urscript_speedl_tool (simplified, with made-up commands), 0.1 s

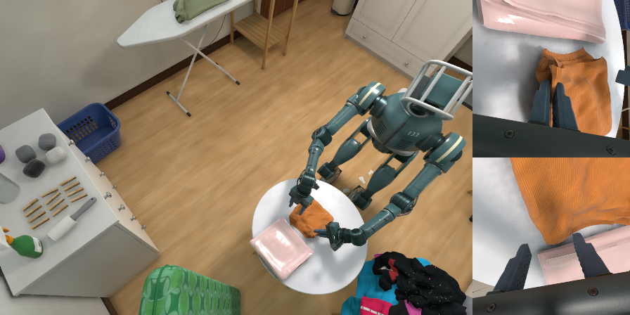R 337 1352 426, -10 93 -35, 67 -20 -72, 56. L 439 1382 313, -63 73 26, -28 -53 80, 6. Base. Camera 2134, 2 88 47, 100 -2 0

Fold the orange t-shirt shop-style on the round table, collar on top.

right: speedl(in_tool([0.008, -0.011, 0.035, 0.00, 0.00, 0.00]), a=5)
right: rq_move(126)
left: speedl(in_tool([0.000, 0.000, 0.000, 0.00, 0.00, 0.00]), a=5)
left: rq_move(248)
set_base([0.000, 0.000, 0.00])
